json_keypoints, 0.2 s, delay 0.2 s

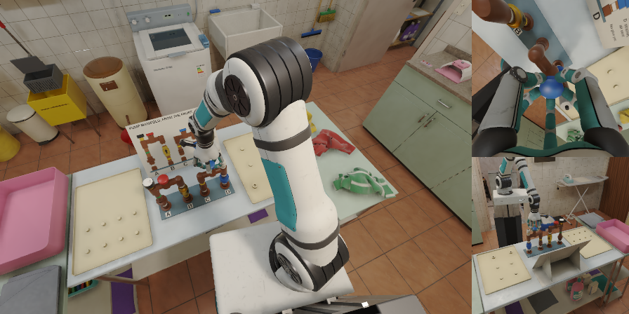R 494 186 244, 0 0 -100, 18 -98 0, 37, tips 0 -25 145, 25 -8 146, 16 23 145, -15 22 145, -22 -8 145. Base. Camera 13 174 977, 56 -12 -82, -20 -98 0
{"arm": {"points": [493.6, 186.9, 363.9, 488.6, 214.4, 243.8, 498.8, 158.6, 244.0], "thumb": [0.0, -24.9, 145.3], "index": [24.7, -8.0, 146.0], "middle": [16.4, 22.5, 145.3], "ring": [-15.0, 21.6, 145.0], "little": [-22.3, -7.6, 145.0]}, "base": [0.0, 0.0, 0.000]}

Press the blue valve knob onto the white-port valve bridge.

{"arm": {"points": [493.0, 186.0, 345.3, 489.4, 206.4, 225.3, 496.9, 165.3, 225.4], "thumb": [0.0, -4.1, 134.0], "index": [-7.3, 1.0, 125.0], "middle": [0.4, -4.5, 127.3], "ring": [2.7, -2.6, 127.8], "little": [1.7, 3.4, 130.0]}}
